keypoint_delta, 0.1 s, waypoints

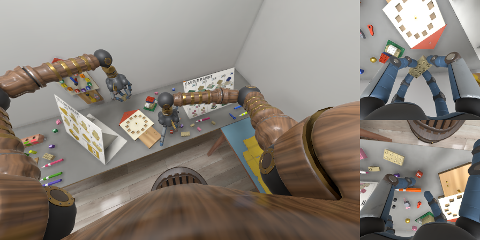R -70 754 377, 0 100 0, -95 0 32, 39, tips 0 -30 178, 146 0 158, 0 29 179, -146 0 158. L -391 663 570, 0 100 -1, -51 -1 -86, 56, tips 0 38 179, 23 0 177, 1 -38 179, -22 0 177. Base. Camera 857, 0 87 49, 100 0 0

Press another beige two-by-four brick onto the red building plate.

R501499499495501504503500501t500500500i500500500m500500500r501500501 L522511514510500512492499490t500468483i470501478m500545474r530502479 B500500500
